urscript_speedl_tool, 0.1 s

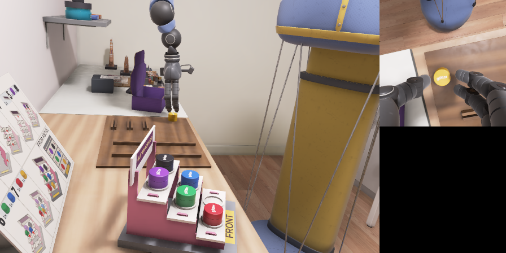R -32 342 1196, 12 99 1, -7 2 -100, 43, tips 0 -33 177, 15 32 178, -15 32 178. Base. Camera 1198, 3 34 94, 100 -10 0

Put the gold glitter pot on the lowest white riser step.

speedl(in_tool([-0.002, -0.006, 0.002, 0.02, 0.02, 0.04]), a=5)
rq_move(183)
set_thumb([0.000, 0.000, 0.000])
set_index([0.000, 0.000, 0.000])
set_middle([0.000, 0.000, 0.000])
set_base([0.000, 0.000, 0.00])
